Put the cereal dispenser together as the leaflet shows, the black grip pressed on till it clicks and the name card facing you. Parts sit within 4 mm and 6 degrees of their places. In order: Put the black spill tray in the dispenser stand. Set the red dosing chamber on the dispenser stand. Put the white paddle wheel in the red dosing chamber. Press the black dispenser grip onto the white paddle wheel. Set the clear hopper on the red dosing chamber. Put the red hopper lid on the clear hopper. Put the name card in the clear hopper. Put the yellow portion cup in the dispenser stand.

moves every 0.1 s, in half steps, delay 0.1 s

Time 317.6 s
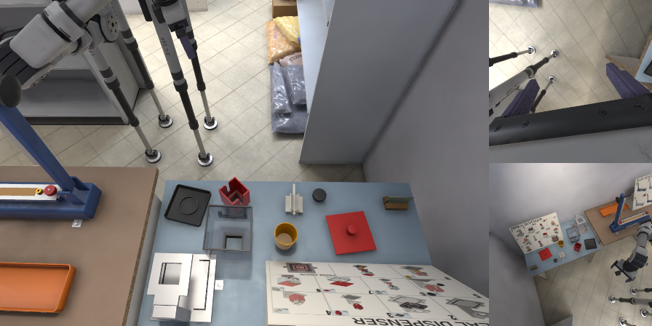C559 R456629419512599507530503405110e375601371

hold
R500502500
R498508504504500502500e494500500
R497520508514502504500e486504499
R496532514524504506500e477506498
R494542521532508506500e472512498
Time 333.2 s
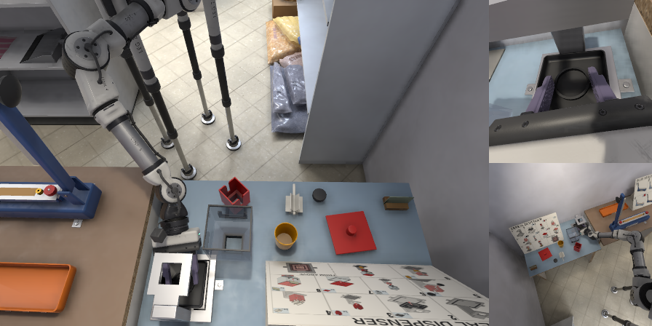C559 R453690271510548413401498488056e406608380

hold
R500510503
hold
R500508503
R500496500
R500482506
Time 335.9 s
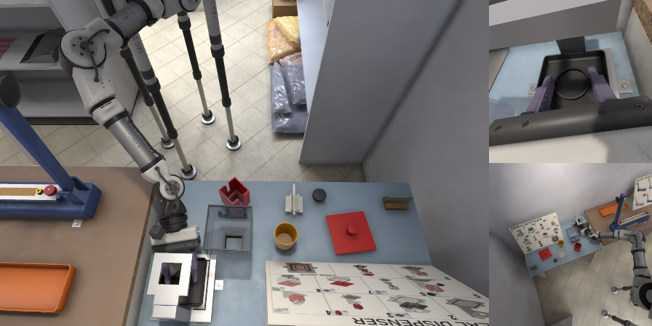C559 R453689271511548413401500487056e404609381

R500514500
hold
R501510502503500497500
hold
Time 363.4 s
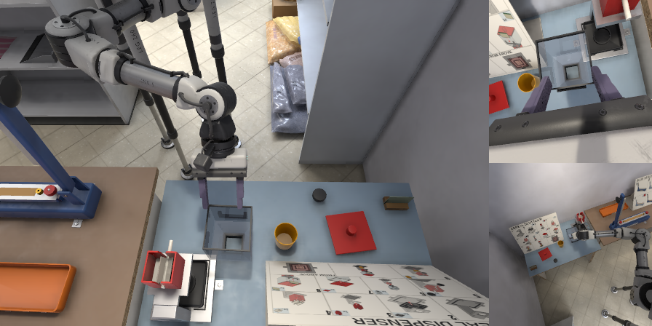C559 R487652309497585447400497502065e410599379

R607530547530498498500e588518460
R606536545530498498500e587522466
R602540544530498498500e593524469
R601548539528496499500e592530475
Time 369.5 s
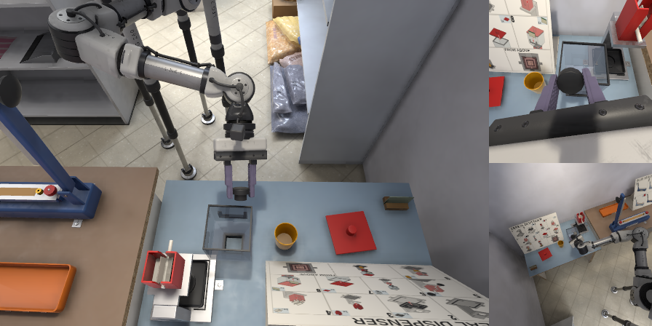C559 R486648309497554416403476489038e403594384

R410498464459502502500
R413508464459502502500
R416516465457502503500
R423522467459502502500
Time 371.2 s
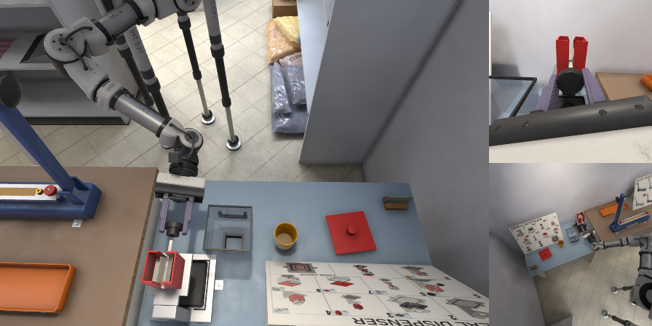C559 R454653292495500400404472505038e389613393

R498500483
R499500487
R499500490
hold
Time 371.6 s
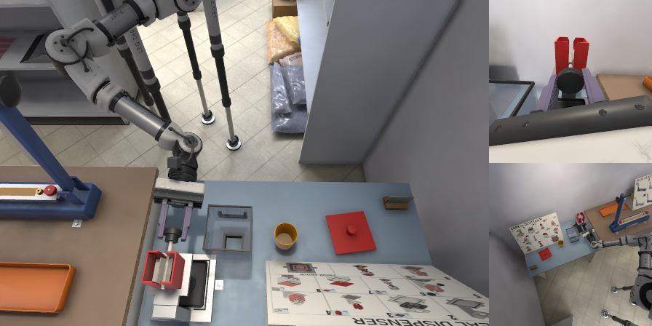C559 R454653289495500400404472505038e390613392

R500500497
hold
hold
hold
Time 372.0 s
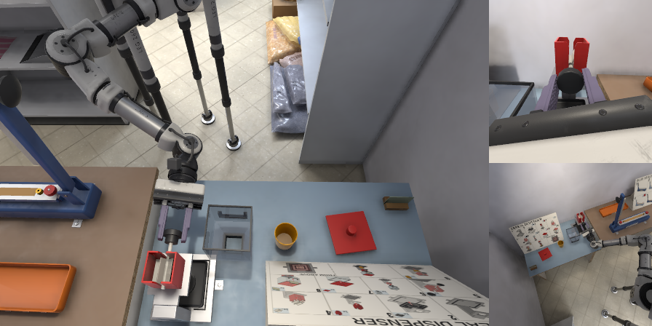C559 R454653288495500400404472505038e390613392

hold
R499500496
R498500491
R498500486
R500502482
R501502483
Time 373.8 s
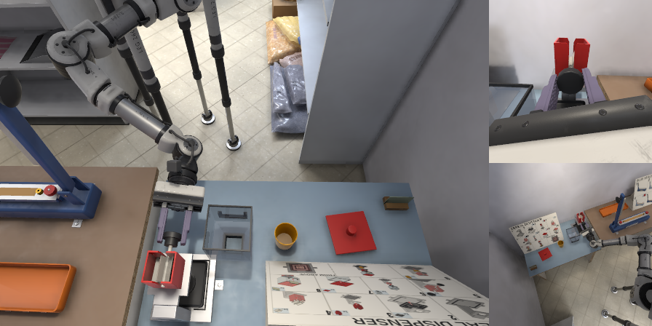C559 R454653287494500400404472505038e390614391

R500500503
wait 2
R500500500
R499500498
R500500497
R500500494
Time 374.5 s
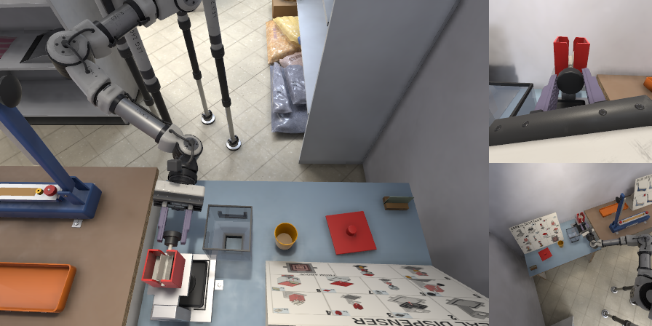C559 R454653287494500400404472505038e390614391

hold
hold
R500500500
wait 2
R500500500500500500540
R500500500500500500540
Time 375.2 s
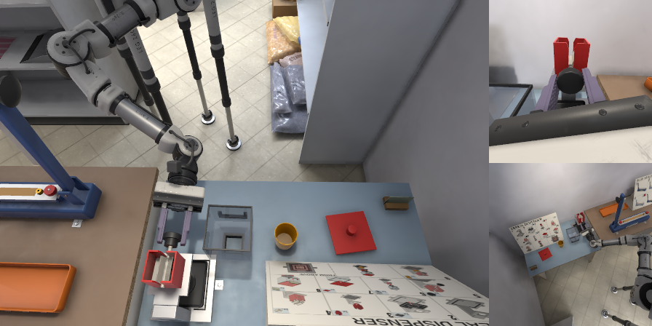C559 R454653287494500400404472505038e391614391

R500500500500500500540
R500500500500500500540
R500500500500500500540
R500500500500500500535
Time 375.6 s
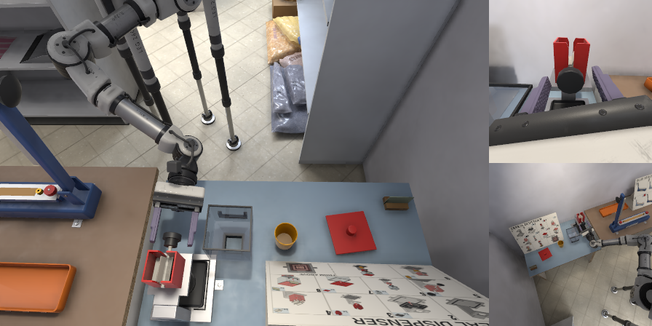C559 R454653287494500400404472505078e391614391

hold
hold
hold
hold
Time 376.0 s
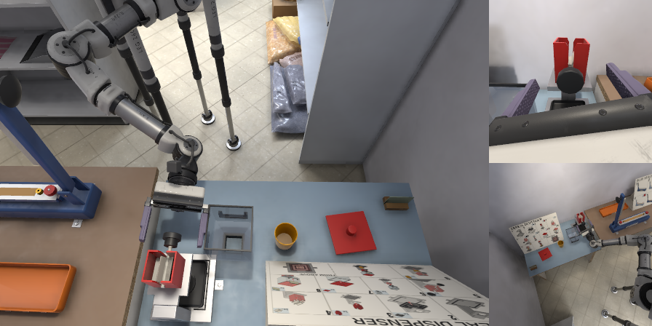C559 R454653287494500400404473506110e391614391

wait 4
R501500507
R502500517
R502500538502500499500
R500500561504500499500e477484520
R493496578512502495500
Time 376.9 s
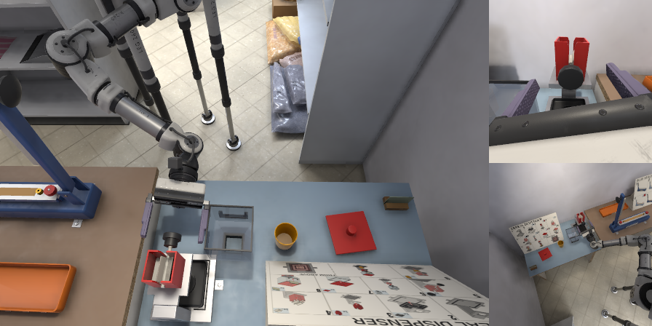C559 R454653292494501400404473505110e388613393

R479492579518502490500
R482488574524504487500
R504484568525504486500
R540482558529504485500
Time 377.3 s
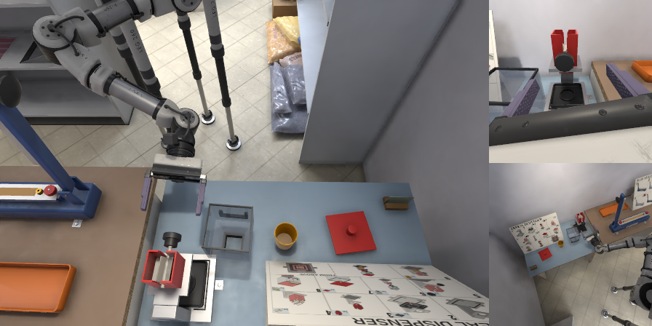C559 R452652308493515401402479504110e381606401

R572488543532504482500
R594492532534506481500
R602498522535506482500
R598502518534504484500
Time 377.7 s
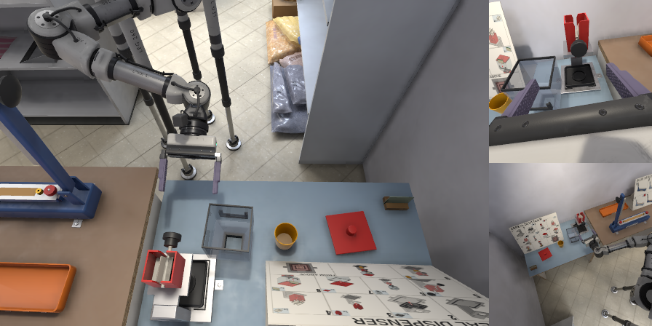C559 R466650316492537407401490504110e389603393

R587506514531504484500
R569506512525504486500
R548504506516502491500
R525504502509502495500
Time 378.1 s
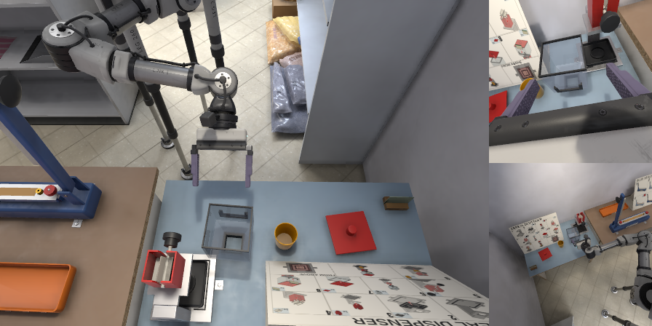C559 R483651319494555417400499506110e399604385

R511502501
R503500500
hold
hold
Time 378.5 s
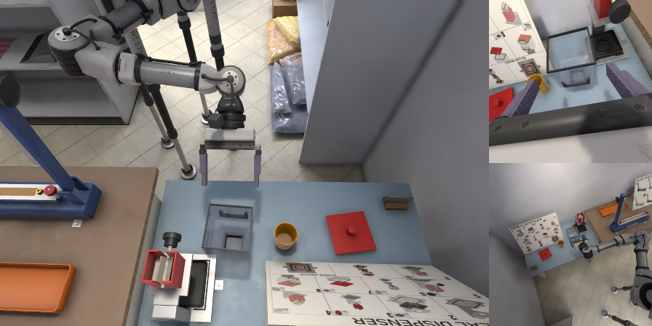C559 R485651319495557418400500507110e400605384

R501510489500502500500
R502522477500506500500
R500536460501508502500
R498546449
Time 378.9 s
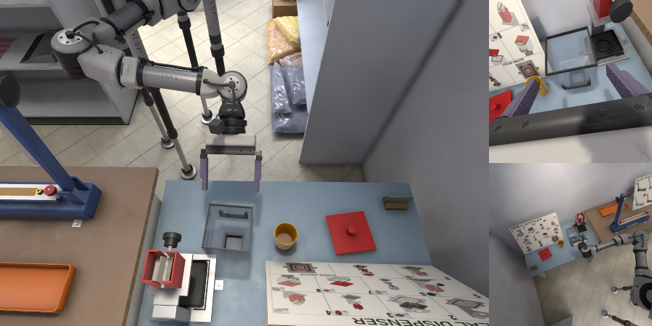C559 R485655315492557418401500510110e403607382

R494550441500502500500
R493550440
R492548443
R493544450
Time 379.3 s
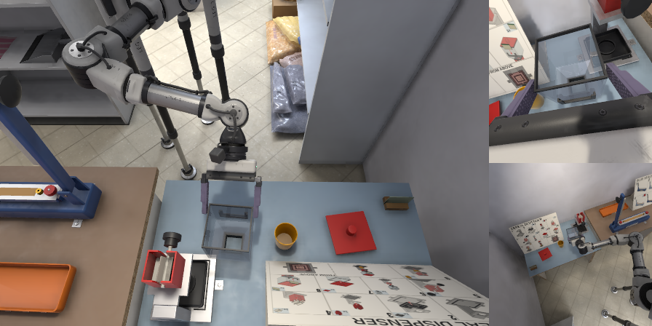C559 R484665303491557418401500511110e406613380

R495532461
R496522474
R498510486
R499504496
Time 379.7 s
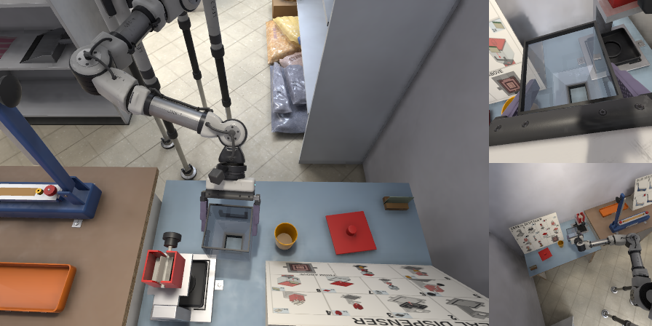C559 R483670297491557418401500511110e408616379

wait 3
R500500500500500500460
R500500500500500500460
R500500500500500500460
hold
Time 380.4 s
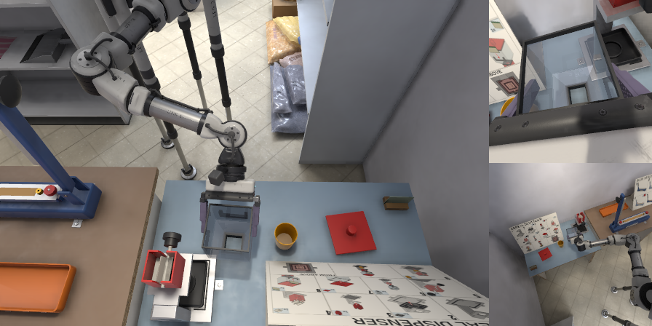C559 R483670297491557418401500511104e408616379

R500500500500500500490
R500500500500500500490
R500498500500500500490
R500488500
R500470500
R497438500
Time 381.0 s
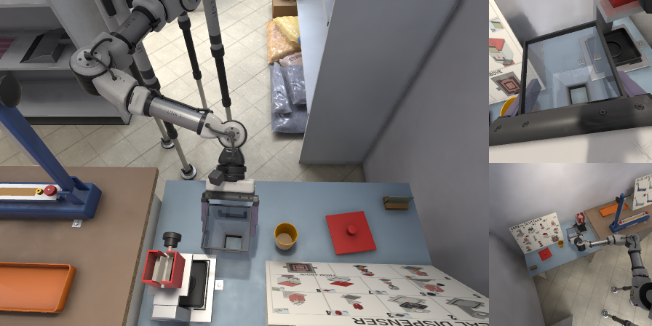C559 R483668297491557418401500511104e407615379

R496412501498498501500
R493392501e485434510
R490384501500496500500e483430514
R484380500e482432519
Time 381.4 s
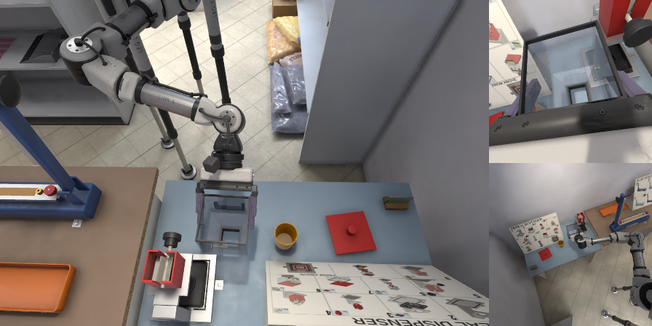C559 R482651297492557418400500510104e405603381

R479382500500496500500e480436523
R470384497500496503500
R459388493
R441400490498498501500
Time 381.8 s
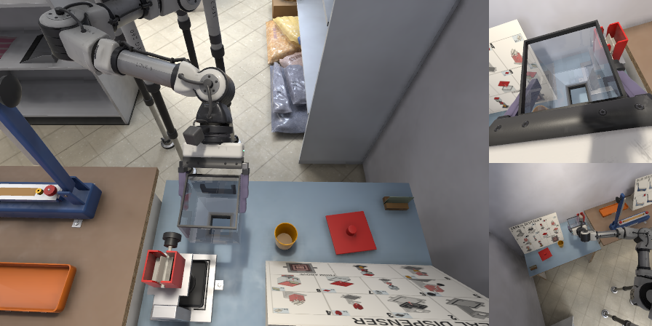C559 R477627297493558419400498507104e400591387

R426414488498498501500
R413432489498498501500
R417448490
R434468494500498500500
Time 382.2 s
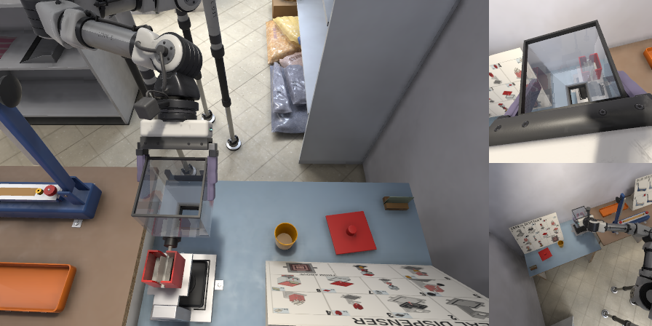C559 R462611295494558419400498506104e391586395

R456482496e477494525
R480494499
R494496500
hold
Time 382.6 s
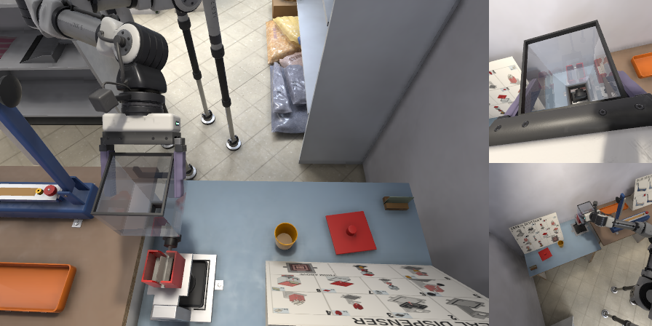C559 R455608294495558419400498505104e388586399

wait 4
R498502501
hold
hold
R501498502
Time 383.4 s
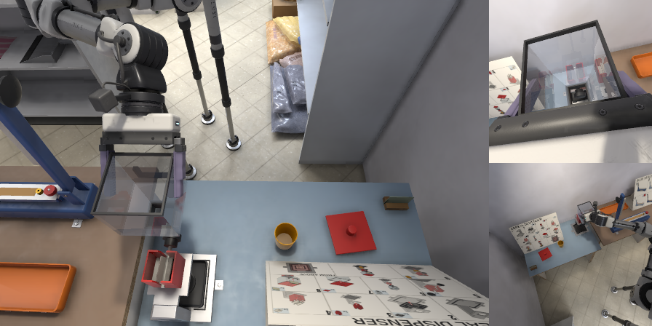C559 R455608294495558419400498505104e388586399

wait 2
R499500487
R499500472
R498504446
R495506427499502498500
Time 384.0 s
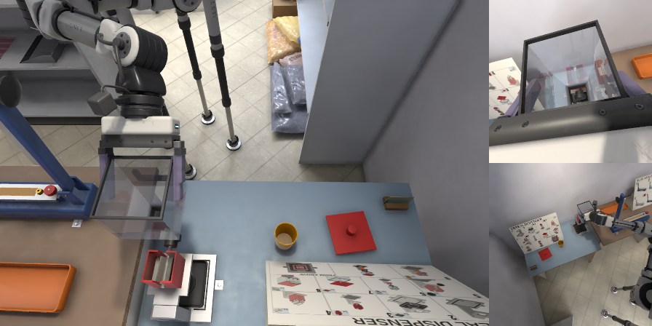C559 R455609290495558419400498505104e391587396

R495506419
R496508426499502498500
R499518448
R498526470
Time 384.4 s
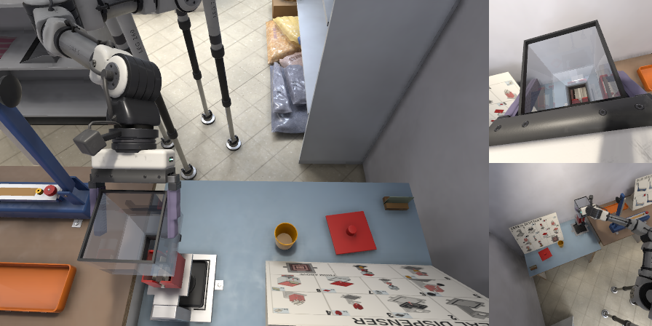C559 R454610275494558419400499506104e398590389

R498530489e502508496
R500528497e499508498
R501522502e499506498
R500520500
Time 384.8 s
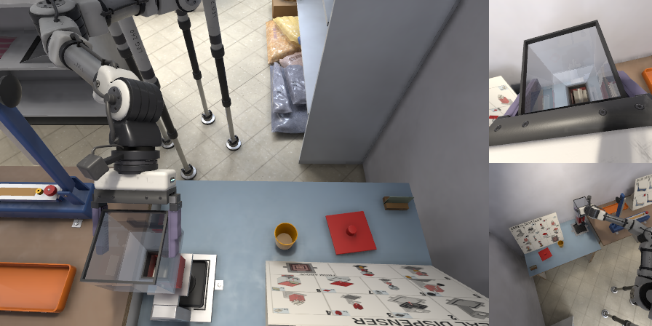C559 R454616273494558419400499506104e398593388

hold
R498506501
hold
hold
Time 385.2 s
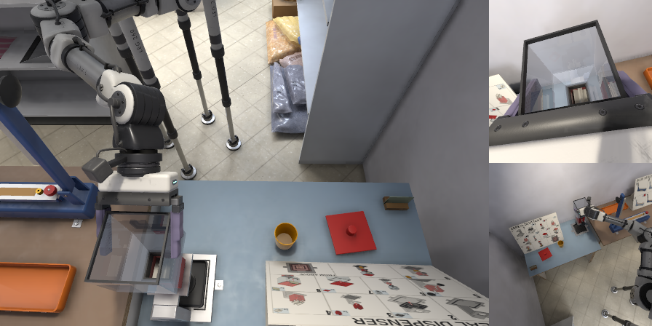C559 R454617273495557418400499506104e397593388

R500508500501502502510
hold
R499508498
hold
hold
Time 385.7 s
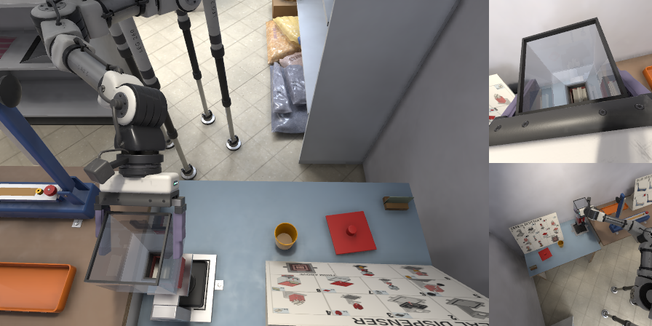C559 R454618272494558419400498507110e398593388

hold
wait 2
R500496506
R500488516
R502474533
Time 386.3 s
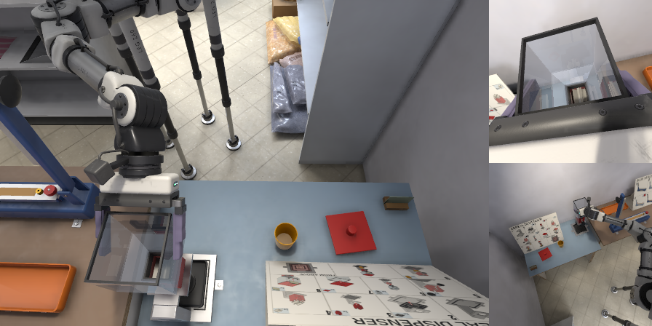C559 R454618273493558419400498507110e397593388

R505462551
R504452565
R507448571
R511458565500498500500
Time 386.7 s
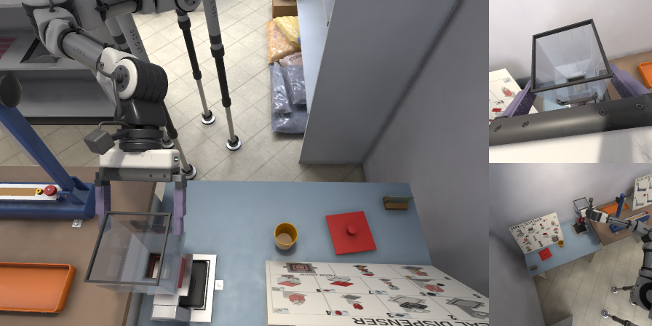C559 R455610284493557418400498507110e392587394

R521478554
R537504539500498497500e500488506
R559530531500496497500
R578550528500496500500
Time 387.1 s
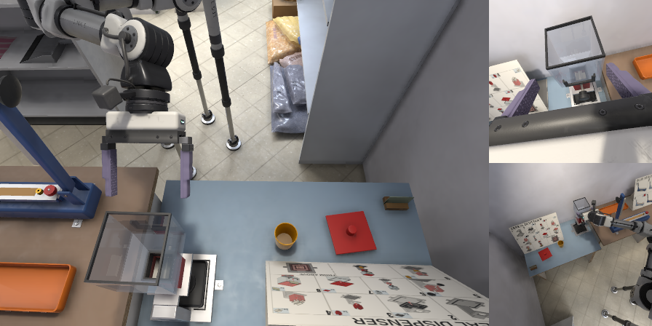C559 R460607294495557418400499505110e392585396

R587562527500496500500
R592566526500496500500
R592566526500496500500
R595566526500496500500
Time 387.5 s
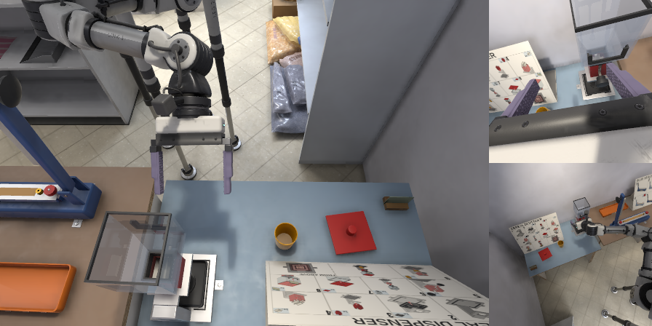C559 R477619300497557418400499503110e399589388

R595568526500496500500
R592568526500494500500e558524460
R592568526
R592566526499496498500
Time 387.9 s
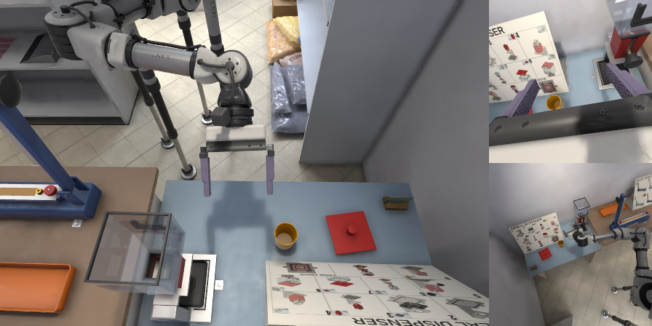C559 R496633305500556417400499499110e412595379

R592568526499496498500
R592568526498494501500
R592566526
R592566526500496500500
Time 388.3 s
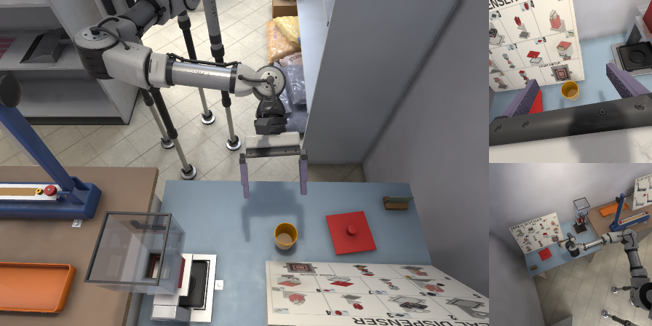C559 R515646310503555417400499496110e427603372

R590568527500496500500
R590568527499494498500
R592566526e586536489
R590568527500496500500
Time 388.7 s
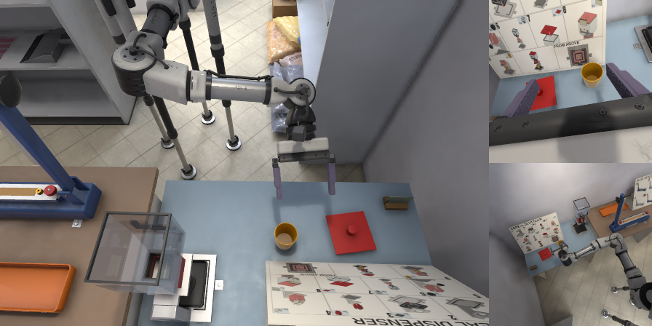C559 R533659315506555416400500493110e444611369

R592566529500496500500
R587564527500494500500
R579560524
R564548518499496498500
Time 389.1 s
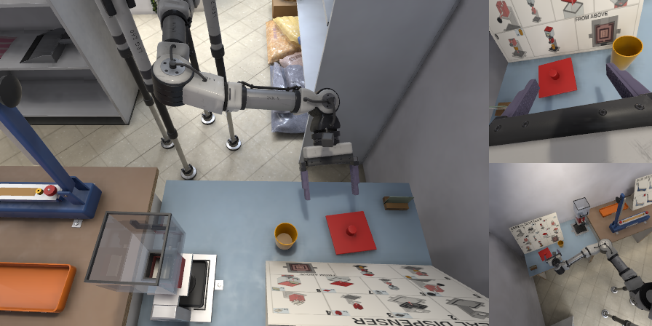C559 R551673320508555417400500490110e461620369

R544532514
R525518507
hold
hold
